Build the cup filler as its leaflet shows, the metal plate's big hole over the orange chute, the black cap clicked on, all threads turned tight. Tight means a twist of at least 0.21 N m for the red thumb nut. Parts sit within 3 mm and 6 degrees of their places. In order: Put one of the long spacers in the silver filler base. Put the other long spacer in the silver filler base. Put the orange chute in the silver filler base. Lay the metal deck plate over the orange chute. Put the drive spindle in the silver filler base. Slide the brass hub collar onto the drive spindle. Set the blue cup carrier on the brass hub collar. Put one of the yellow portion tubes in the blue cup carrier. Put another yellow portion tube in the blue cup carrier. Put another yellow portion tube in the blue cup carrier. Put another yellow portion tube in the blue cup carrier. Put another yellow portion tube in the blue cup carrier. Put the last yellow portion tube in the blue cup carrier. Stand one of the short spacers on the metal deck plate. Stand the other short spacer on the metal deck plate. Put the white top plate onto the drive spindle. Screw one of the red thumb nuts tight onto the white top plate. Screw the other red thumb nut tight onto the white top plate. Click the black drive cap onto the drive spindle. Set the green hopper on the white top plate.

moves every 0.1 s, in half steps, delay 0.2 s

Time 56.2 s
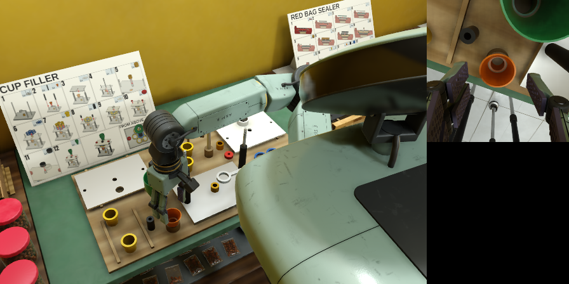C542 R478691402500600500562500579064e559631442

R500532500
R500526500
R500514500
R500506500
R500502500
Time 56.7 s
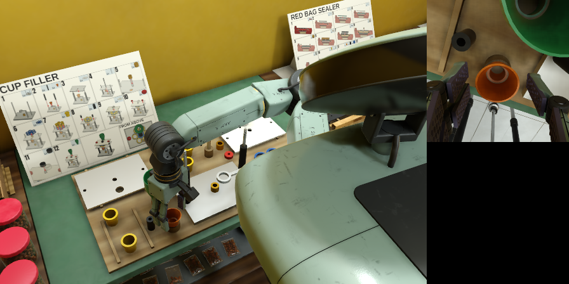C542 R478699402500600500562500579064e558635443

hold
R500500500500500500460
R500500500500500500460
R500500500500500500460
R500500500500500500460
R500500500500500500460
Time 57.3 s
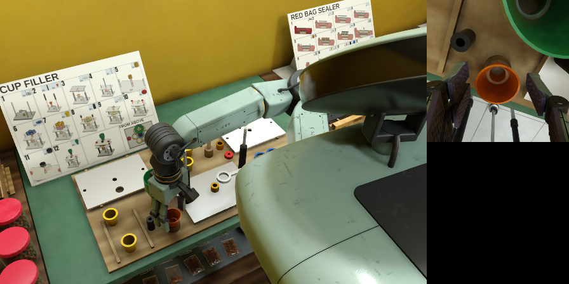C542 R478700402500600500562500579060e558635443

R500500500500500500460
R500500500500500500490
R500500500500500500490
R500500500500500500490
hold
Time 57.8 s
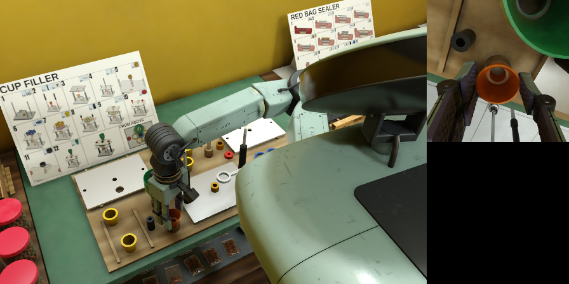C542 R478700402500600500562500579045e558635443

hold
hold
hold
R500480500
R500456500
R502432501
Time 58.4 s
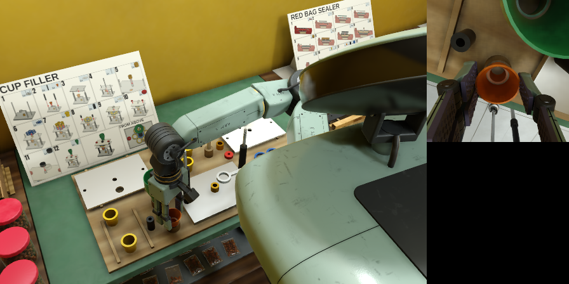C542 R478700402500600500562500579044e558635443

R505418503
R513408509
R527408515
R547420528e559478481
R567440539e580494480
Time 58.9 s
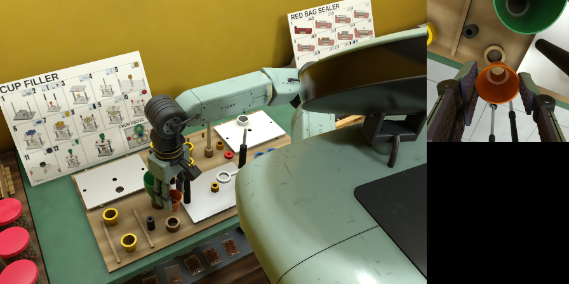C542 R480680404500600500562500579044e561628441

R583468552e594518480
R590494556e603532475
R587510552e605512458
R582514548e595508455
R567514537e571516466
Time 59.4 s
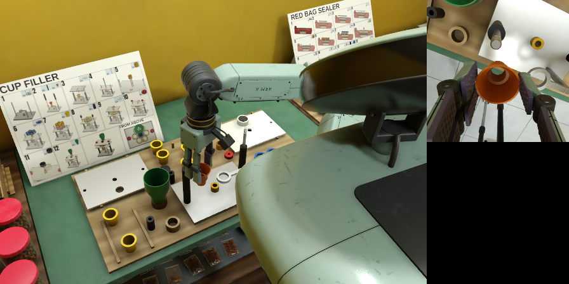C542 R498670415499600500562501579044e582629436

R542514526e543522482
R520510513
hold
R500500500
hold
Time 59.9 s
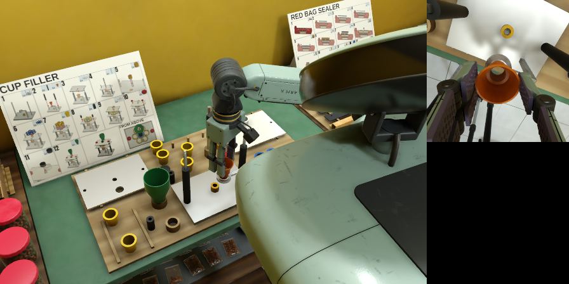C542 R511673423500600500562500579044e598633428

hold
R500502500
R500506500
R502512499
R502518499
R500520500
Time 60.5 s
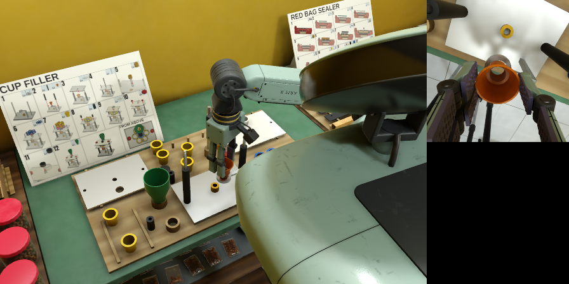C542 R511673423500600500562500579044e598633428

R500520500
R500514500
hold
hold
R500500500500500500511
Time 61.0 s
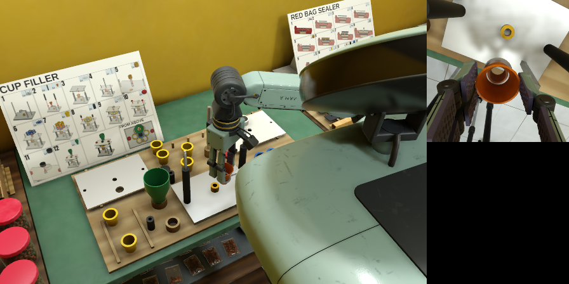C542 R511678423500600500562500579044e599635429

hold
hold
hold
hold
hold
R500488500
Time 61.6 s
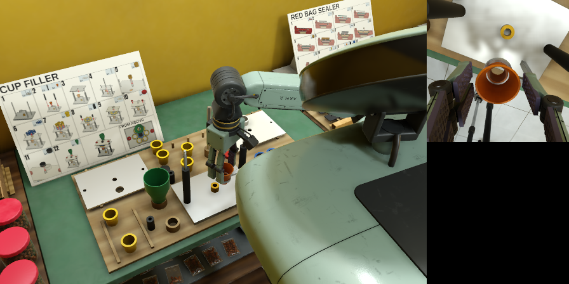C542 R511678423500600500562500579056e599635429

R500466500
R494438502500504500500
R487416504500512500500e481446493
R469412509500524500540e465430493
R447422517500540500540e445424497
R420448525500552500540e428424503
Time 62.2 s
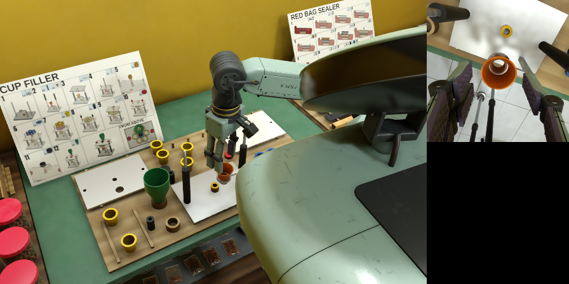C542 R509666423500600500565500576056e596629428

R402482529500562500540e412450518
R398514529500566500540e404498541
R398536529501570502535e405520545
R400548530501574502500e409526540
R406554526501576502500e415524530
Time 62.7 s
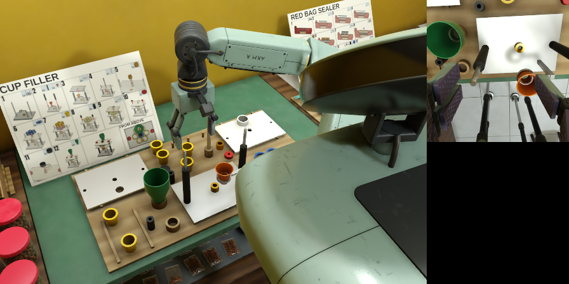C542 R492655428501600500590500544081e577615431

R406560526502576501500e417520523
R408564528502576501500e415534524
R408566526501576502500e416536519
R409566525501574502500e418528511
R409566525502568501500
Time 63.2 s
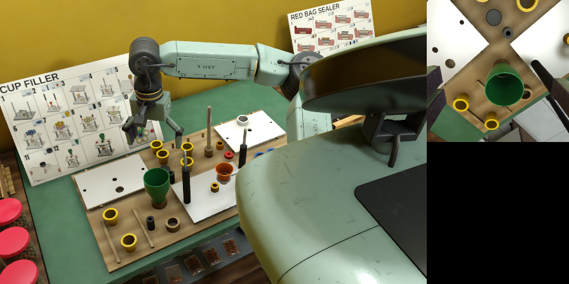C542 R464669436501600500596499472112e553621439

R409570525502564501500
R414572526502558501500
R420572525501550502500
R433566519501536504500
R452558513503518503500
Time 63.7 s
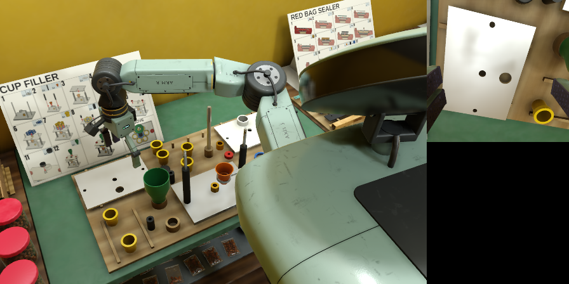C542 R441686442501600499563499423112e530628440

R473542508502506501500
R490522503
hold
hold
hold
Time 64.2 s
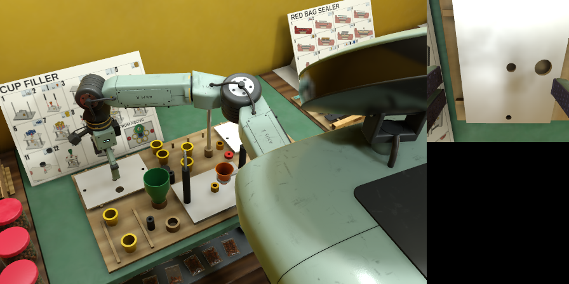C542 R430698445500600500549499413112e519635438

R501512502
R502526501
R502540501
R501544502
R500546500
